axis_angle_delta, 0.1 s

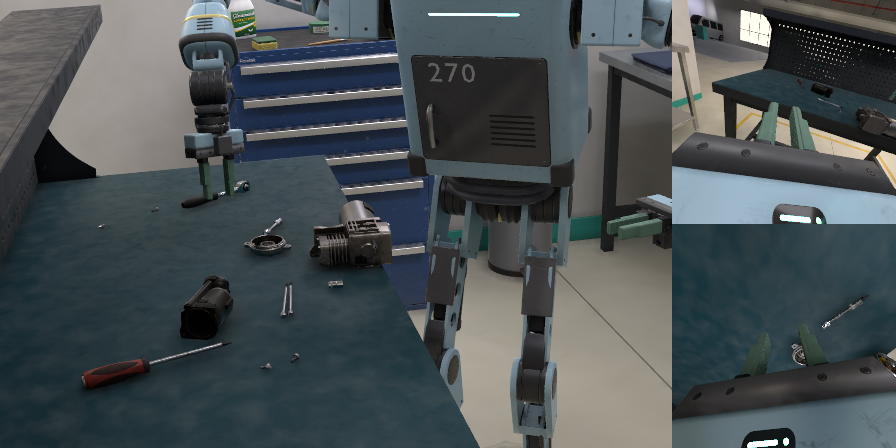R 280 -490 100, 15 9 -98, -86 49 -9, 40. L 406 314 142, 72 -70 0, -70 -72 -1, 18. Base. Camera 1888 489 697, -86 -39 -34, -39 92 -5

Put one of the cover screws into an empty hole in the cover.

right position: -2.1 -5.1 -0.5; rotation: 0.09 0.20 -0.97 20.5
left position: 0.0 0.0 0.0
base: 0.0 0.0 0.0
